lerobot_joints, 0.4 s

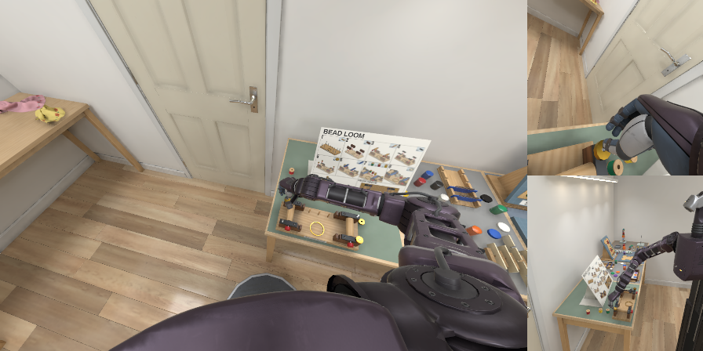R joints 38 50 -74 103 26 -43 45, 457 -147 108, 0 0 -100, 92 40 0, 10, tips 12 26 104, 19 50 106, 5 49 105, -8 35 55, -18 33 48. Torso joints 836. Base. Head -8 55. Camera 122 -13 747, 57 -8 -82, -14 -99 0
{"j1.pos": 38.1, "j2.pos": 50.0, "j3.pos": -74.5, "j4.pos": 102.7, "j5.pos": 26.2, "j6.pos": -43.0, "j7.pos": 44.8, "grip.pos": 13, "thumb_x.pos": 12.0, "thumb_y.pos": 26.4, "thumb_z.pos": 104.1, "index_x.pos": 19.1, "index_y.pos": 50.0, "index_z.pos": 106.5, "middle_x.pos": 5.2, "middle_y.pos": 48.8, "middle_z.pos": 105.4, "ring_x.pos": -8.2, "ring_y.pos": 34.5, "ring_z.pos": 54.6, "little_x.pos": -18.5, "little_y.pos": 33.3, "little_z.pos": 48.0, "t1.pos": 836.5, "forward.pos": 0.0, "left.pos": 0.0, "turn_left.pos": 0.0, "pan.pos": -8.1, "tilt.pos": 55.0}

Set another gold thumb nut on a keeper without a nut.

{"j1.pos": 38.5, "j2.pos": 50.3, "j3.pos": -74.3, "j4.pos": 103.7, "j5.pos": 26.6, "j6.pos": -43.7, "j7.pos": 44.7, "grip.pos": 9, "thumb_x.pos": 13.0, "thumb_y.pos": 29.4, "thumb_z.pos": 105.1, "index_x.pos": 20.1, "index_y.pos": 49.0, "index_z.pos": 105.5, "middle_x.pos": 5.2, "middle_y.pos": 48.6, "middle_z.pos": 105.1, "ring_x.pos": -8.2, "ring_y.pos": 33.5, "ring_z.pos": 55.6, "little_x.pos": -17.5, "little_y.pos": 32.3, "little_z.pos": 50.3, "t1.pos": 836.5, "forward.pos": 0.0, "left.pos": -0.1, "turn_left.pos": 0.0, "pan.pos": -8.2, "tilt.pos": 54.9}
